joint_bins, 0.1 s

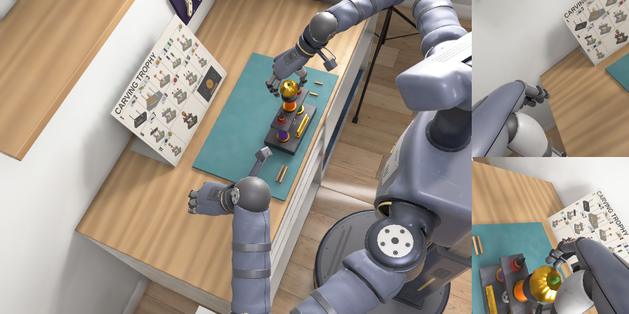R joints 72 69 -73 127 73 -59 19, 458 -200 1048, 0 -1 -100, 76 65 -1, 62, tips 15 8 124, 24 85 125, 6 86 126, -10 41 66, -21 40 59. L joints 80 66 -57 133 69 -94 62, 449 241 1162, 0 0 -100, -100 -1 0, 96, tips 15 12 123, 21 -106 124, 4 -106 125, -13 -107 122, -28 -104 102. Torso joints 762. Base. Camera 152 502 2114, 30 -36 -88, -90 -41 -13

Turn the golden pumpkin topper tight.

134 129 133 129 136 122 127 252 127 121 127 128 133 127 128 135 128 128 128 128 128 128 128 128 128 128 128 128 128 128 255 128 128 128 128 128 128 128 128 128 128 128 128 128 128 128 128 128 128 128
